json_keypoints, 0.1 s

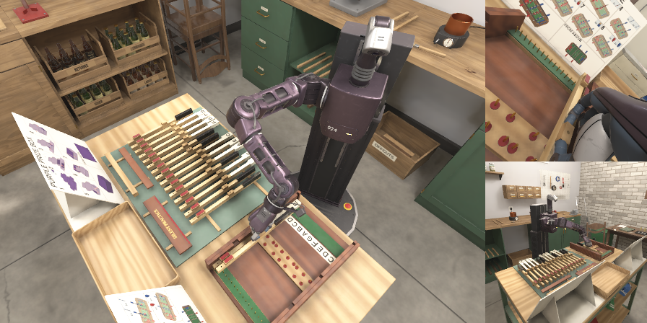R 573 -115 73, 1 -1 -100, 91 -41 1, 11, tips 15 22 91, 15 54 92, 5 38 54, -9 36 48, -18 34 44. Base. Camera 967 8 967, -56 -27 -78, -44 90 0
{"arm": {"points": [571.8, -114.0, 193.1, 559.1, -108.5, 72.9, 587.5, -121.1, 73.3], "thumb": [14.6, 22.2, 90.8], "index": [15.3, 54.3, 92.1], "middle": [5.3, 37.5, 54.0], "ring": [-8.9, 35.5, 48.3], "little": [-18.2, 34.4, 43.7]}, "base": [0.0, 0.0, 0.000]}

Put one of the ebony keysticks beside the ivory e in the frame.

{"arm": {"points": [568.4, -119.3, 193.4, 561.0, -114.5, 73.3, 579.3, -122.6, 73.5], "thumb": [14.4, 25.3, 89.5], "index": [16.0, 48.7, 89.7], "middle": [5.4, 37.1, 54.3], "ring": [-9.1, 35.7, 48.1], "little": [-17.9, 34.0, 44.0]}}
